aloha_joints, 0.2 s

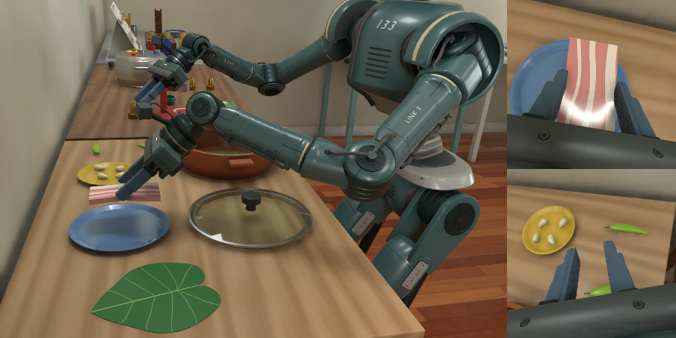R joints 42 39 -28 96 -130 63 4, 628 -227 144, 71 34 -61, 42 -91 -1, 29. L joints 53 27 -49 82 -153 66 37, 677 180 84, 72 -4 -69, -6 -100 0, 53. Torso joints 391. Base. Camera 662 1028 466, -24 -89 -38, -97 24 5
[0.929, 0.473, -0.853, 1.424, -2.670, 1.145, 0.643, 0.48, 0.733, 0.673, -0.491, 1.674, -2.263, 1.105, 0.069, 0.26, 0.391, 0.000, 0.000, 0.000]

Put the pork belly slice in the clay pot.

[0.937, 0.476, -0.851, 1.441, -2.660, 1.161, 0.638, 0.45, 0.733, 0.673, -0.491, 1.674, -2.263, 1.105, 0.069, 0.26, 0.391, 0.000, 0.000, 0.000]
